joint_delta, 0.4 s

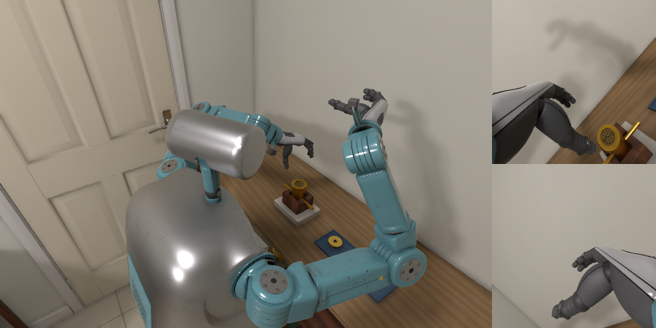R joints 95 19 -16 120 50 -89 115, 479 -66 1379, 27 96 -2, 96 -27 7, 83, tips 15 -2 124, 21 95 126, 4 97 125. L joints 116 48 -81 128 -118 79 -110, 513 126 1068, 25 -7 -97, -94 23 -26, 83, tips 15 2 124, 21 -95 126, 4 -96 125. Torso joints 219. Base. Camera -109 -479 1676, 44 68 -59, 83 -56 -3

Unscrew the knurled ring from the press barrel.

R382627538544636516261480t500509500i500492500m500491500 L473476483443558475415492t500495500i500503500m500504500 B500500500
